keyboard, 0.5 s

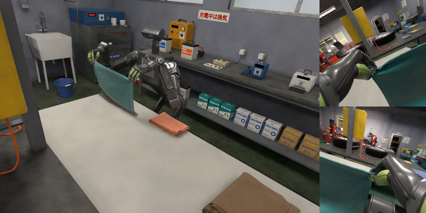R -485 478 1548, 7 75 -65, -61 -49 -63, 0, tips 17 44 124, 22 55 127, 4 47 125, -12 47 122, -28 49 109. L -151 473 1227, -53 83 -16, 60 50 62, 0, tips 15 -47 121, 21 -55 125, 4 -55 124, -12 -50 122, -27 -52 109. Base. Camera 1549, 4 47 88, 100 -8 0

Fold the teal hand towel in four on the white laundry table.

R> a28 f31 s29 L> a29 f30 s29
